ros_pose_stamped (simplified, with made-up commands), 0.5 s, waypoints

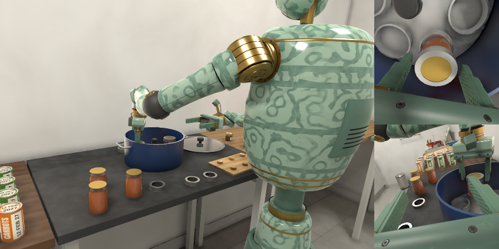R 438 92 193, 1 100 -1, 100 -1 0, 90. L 555 308 98, 2 4 -100, -84 54 1, 70. Base. Camera -463 811 479, 78 -58 -25, -59 -81 6
right_pose: {position: {x: 0.4378, y: 0.0923, z: 0.1929}, orientation: {x: -0.506, y: -0.500, z: -0.500, w: 0.494}}
right_gripper: {position: 0.0904}
left_pose: {position: {x: 0.5551, y: 0.3080, z: 0.0983}, orientation: {x: -0.481, y: 0.876, z: 0.012, w: 0.016}}
left_gripper: {position: 0.0696}
base: {forward: 0.0000, left: 0.0000, turn_left: 0.000}

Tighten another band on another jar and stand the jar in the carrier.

right_pose: {position: {x: 0.4378, y: 0.0924, z: 0.1930}, orientation: {x: -0.506, y: -0.500, z: -0.500, w: 0.494}}
left_pose: {position: {x: 0.5556, y: 0.3079, z: 0.1557}, orientation: {x: -0.481, y: 0.876, z: 0.012, w: 0.016}}
